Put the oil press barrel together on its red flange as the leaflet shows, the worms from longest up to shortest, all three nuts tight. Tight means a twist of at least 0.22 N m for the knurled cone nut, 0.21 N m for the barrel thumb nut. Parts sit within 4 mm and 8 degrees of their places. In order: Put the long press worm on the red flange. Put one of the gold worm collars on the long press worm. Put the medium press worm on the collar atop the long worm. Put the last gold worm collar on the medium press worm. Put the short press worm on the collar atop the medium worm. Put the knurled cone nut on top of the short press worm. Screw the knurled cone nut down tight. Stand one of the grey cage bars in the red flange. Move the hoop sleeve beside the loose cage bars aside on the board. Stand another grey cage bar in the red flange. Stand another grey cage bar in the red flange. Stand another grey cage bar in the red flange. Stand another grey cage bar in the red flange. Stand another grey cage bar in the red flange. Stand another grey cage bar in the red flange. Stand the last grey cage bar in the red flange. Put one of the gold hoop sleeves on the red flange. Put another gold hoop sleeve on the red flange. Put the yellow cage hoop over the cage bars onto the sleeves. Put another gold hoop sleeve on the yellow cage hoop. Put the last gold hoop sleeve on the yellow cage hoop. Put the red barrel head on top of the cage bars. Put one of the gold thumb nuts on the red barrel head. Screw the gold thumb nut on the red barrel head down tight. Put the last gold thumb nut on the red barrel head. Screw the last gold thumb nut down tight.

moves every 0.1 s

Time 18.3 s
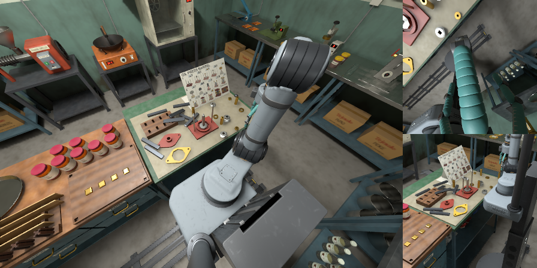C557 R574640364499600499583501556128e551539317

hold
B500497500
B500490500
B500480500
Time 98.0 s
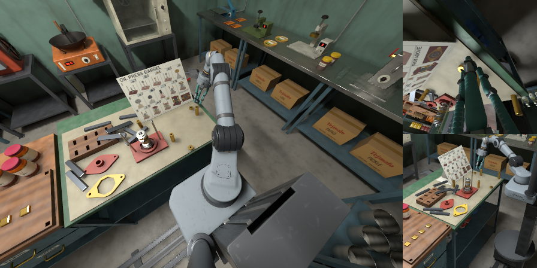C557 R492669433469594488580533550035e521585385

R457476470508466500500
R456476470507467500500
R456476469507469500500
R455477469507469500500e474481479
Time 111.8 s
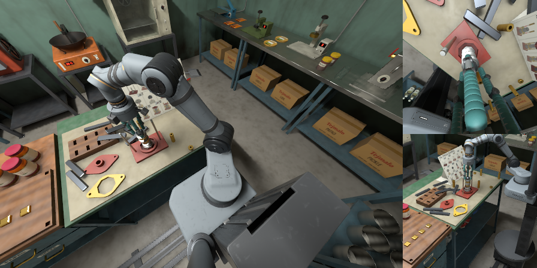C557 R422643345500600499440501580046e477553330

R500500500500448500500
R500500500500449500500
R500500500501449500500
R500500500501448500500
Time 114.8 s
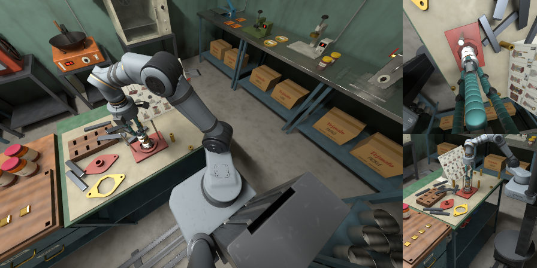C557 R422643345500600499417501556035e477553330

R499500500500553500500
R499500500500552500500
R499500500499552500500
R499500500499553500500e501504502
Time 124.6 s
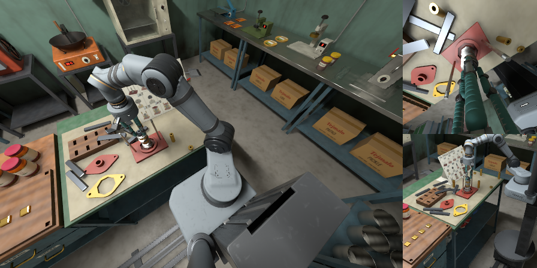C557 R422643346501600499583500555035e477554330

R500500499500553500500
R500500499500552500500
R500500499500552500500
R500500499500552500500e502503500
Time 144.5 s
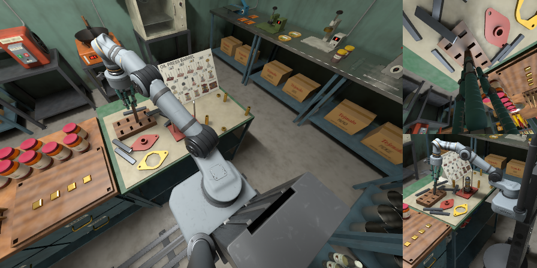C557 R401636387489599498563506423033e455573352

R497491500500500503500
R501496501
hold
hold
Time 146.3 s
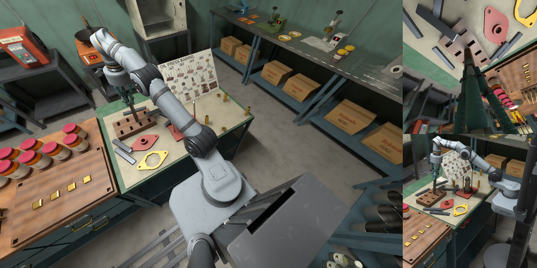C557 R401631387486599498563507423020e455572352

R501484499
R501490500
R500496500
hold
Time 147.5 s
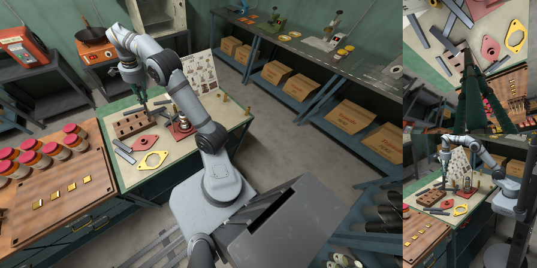C557 R424628387491600498576506435020e476558349

R553498495501489496500
R553499496501489496500
R552498496500489496500
R544499495500490496500
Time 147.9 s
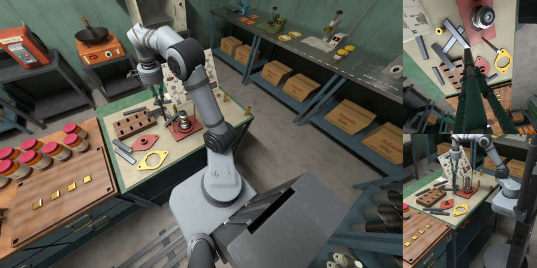C557 R447627385496600499586503449020e493550345

R535500493500492497500
R526502490
R521503487
R518504485
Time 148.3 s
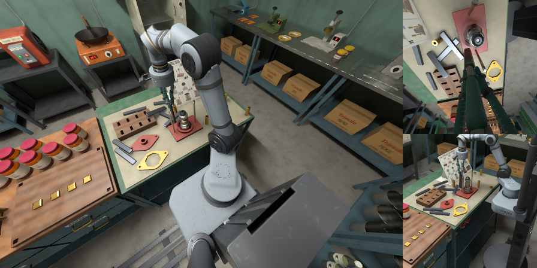C557 R459629381498600500589502455020e503546340

R516504485
R513503486
R510502488
R505501493
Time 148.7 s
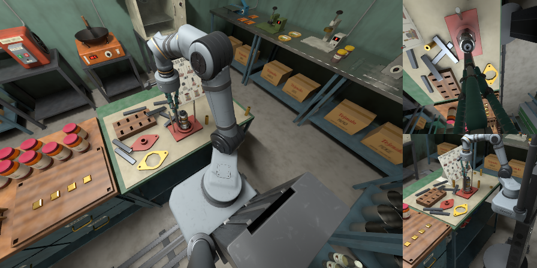C557 R465631376498600500589501455020e509543336

R502500497
hold
hold
hold
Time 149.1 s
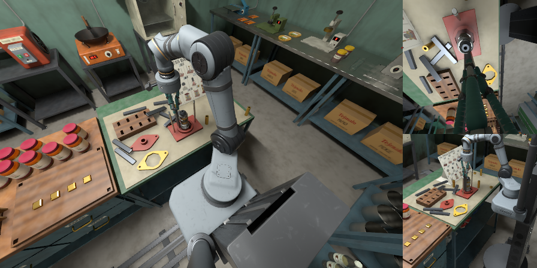C557 R466631375499600499589501455020e509543336

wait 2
R501499500
R502501501
R503502501501500499500
R503503501
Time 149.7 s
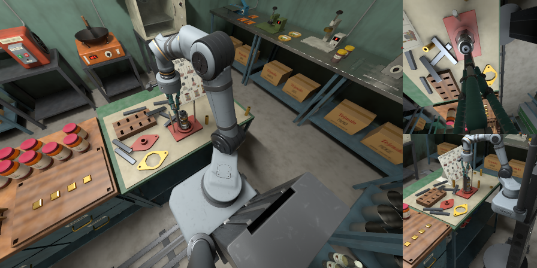C557 R467632375499600500589501455020e509543336

R502503500
R501504500
R500504501
R500504500
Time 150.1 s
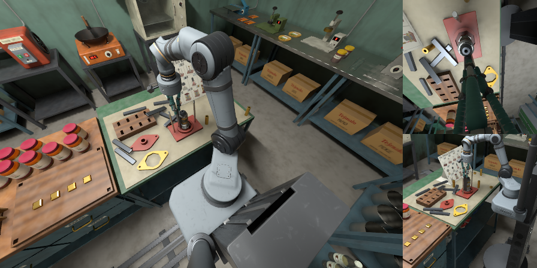C557 R467634376499600500589501455020e509544336

R501504499
R501504499
R500504500
R500504501
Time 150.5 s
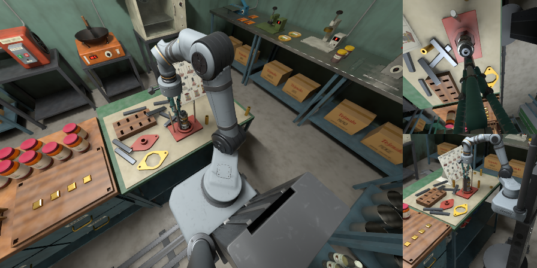C557 R467636375499600500589501455020e509544337

R501504501
R501503500
R501502499
R500503500
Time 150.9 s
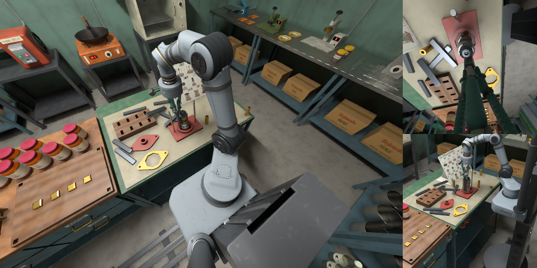C557 R467638376499600500589501455020e508544337

R500503500
R501503500
R501502500
R500499500
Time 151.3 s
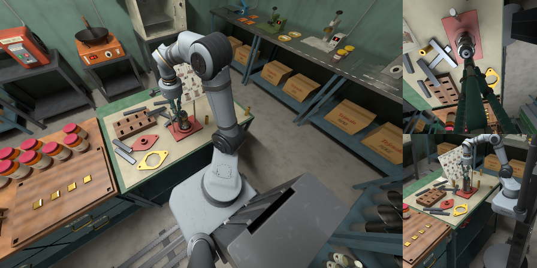C557 R467639376499600500589501455020e508544338

hold
hold
hold
hold
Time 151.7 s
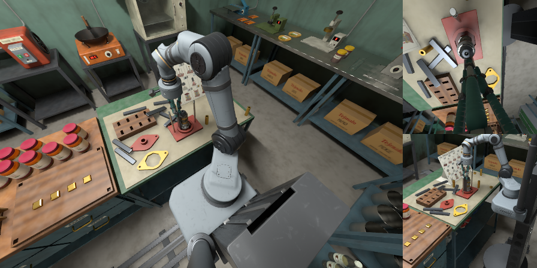C557 R467639376499600500589501455020e508544337

hold
R501500500500500500515
R501500500500501500507
hold
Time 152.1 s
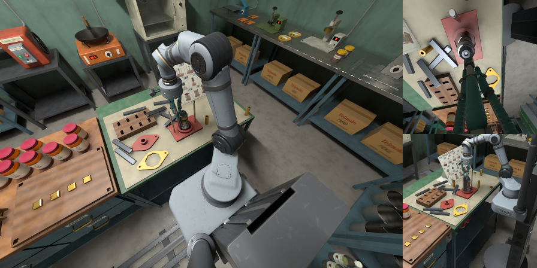C557 R467639376499600500589501454027e508544338

hold
hold
R500499500
R500497500
R500491500
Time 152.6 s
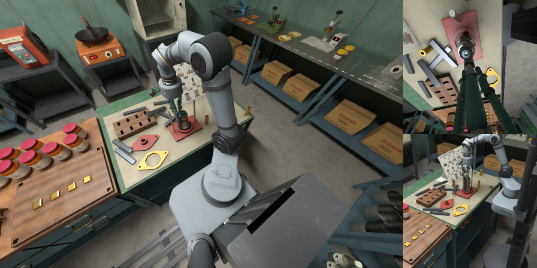C557 R467639376499600500589501454027e508544337

R500483500
R500473500
R500471505500500500503
R499483520
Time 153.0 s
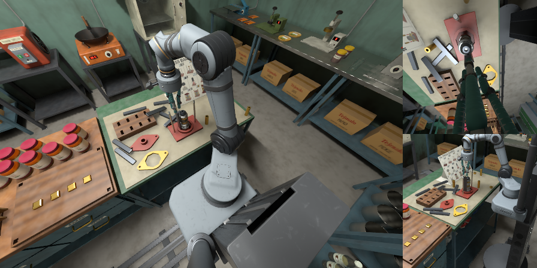C557 R467628377499600500589501454028e509543336

R497499536500500499506
R496517544
R495528546500500499503
R496532545
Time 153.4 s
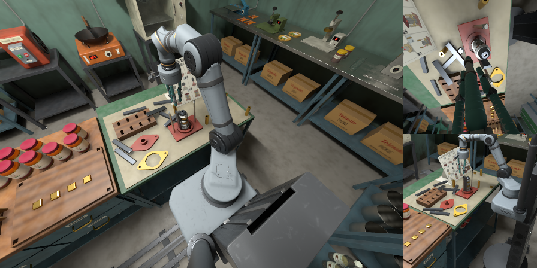C557 R465633393500600499589500454037e502549348

R496533545501500500504
R496533545
R496532542
R497530535
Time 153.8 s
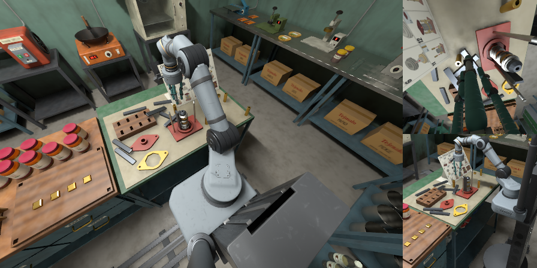C557 R463647412500600499589499454041e494562363

R498525527
R498519517
R499513509
R500507503
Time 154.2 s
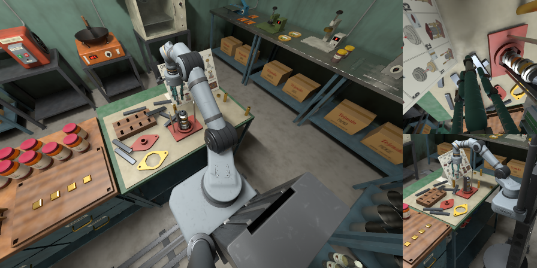C557 R463655419500600499589499454041e491570370

R500502502
hold
hold
hold
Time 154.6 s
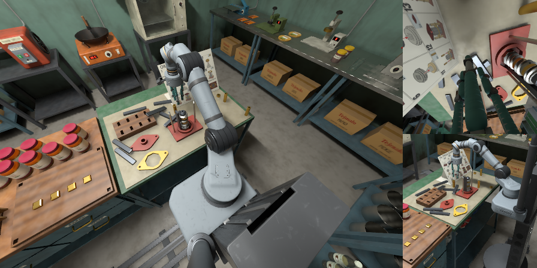C557 R463656420500600500589500454041e492570370

R492504497
R484508494
R480513492
R482517493
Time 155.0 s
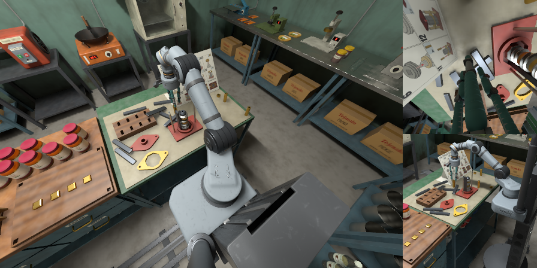C557 R456661417500600500589500454041e488571370

R489518496
R496517499
R500514500
R500509500
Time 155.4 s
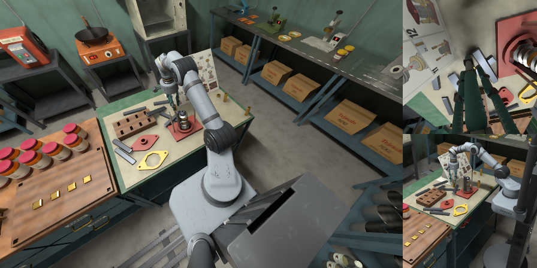C557 R454667417500600500589500454041e486574370

R500504500
hold
hold
R500500500500500500474
R500500500
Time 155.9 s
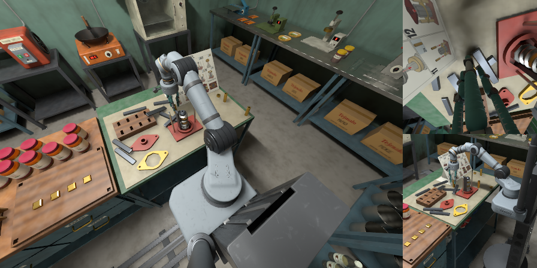C557 R454668417500600500589500454040e486575370

hold
hold
hold
hold
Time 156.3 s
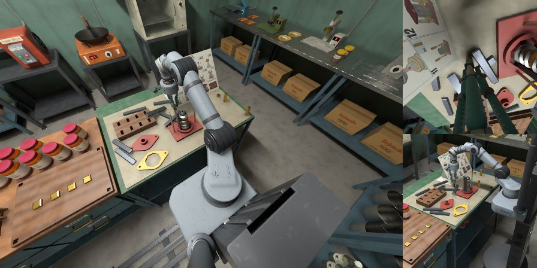C557 R454668417500600500589500454023e486575370

hold
hold
hold
hold
R500491500e503499498
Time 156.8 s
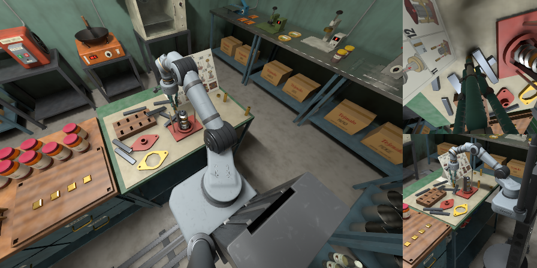C557 R454668417500600500589500454022e486575370

R501480500
R507468500
R516464498
R535477495
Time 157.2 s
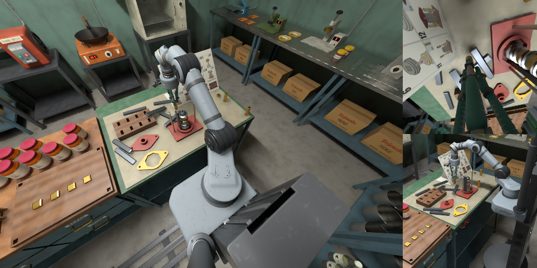C557 R458656417500600500589500454022e489569368

R552494493
R560505492
R560509492
R559511492
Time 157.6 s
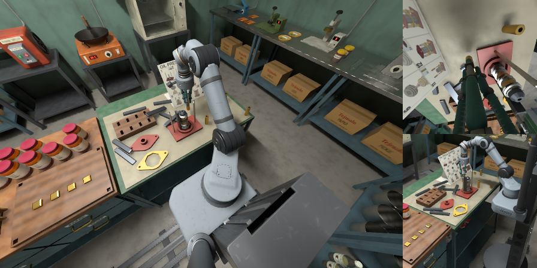C557 R481657414499600501589501454022e506561364

R559511492
R556510493
R551510493
R540509495
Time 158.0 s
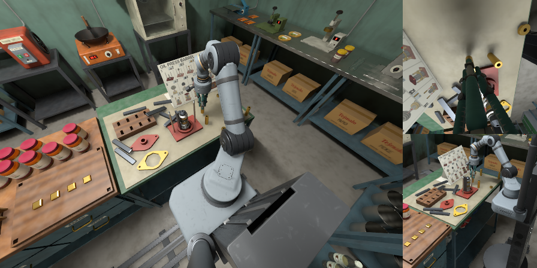C557 R503661412499600500589501454022e522558362

R530508496
R521508497
R514508498e510504500
R507504499
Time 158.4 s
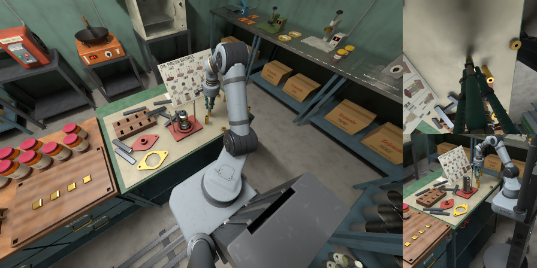C557 R516666410500600500589500454022e528558362

hold
R499499500
hold
hold
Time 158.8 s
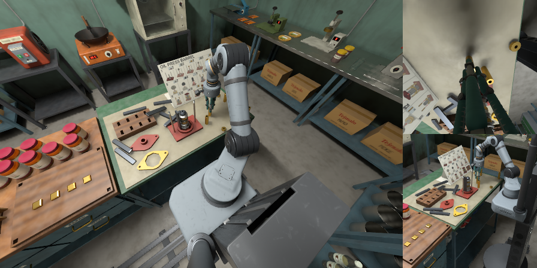C557 R516666410500600500589500454022e528559362

R500501500
R500503500
R500504500
R500504500
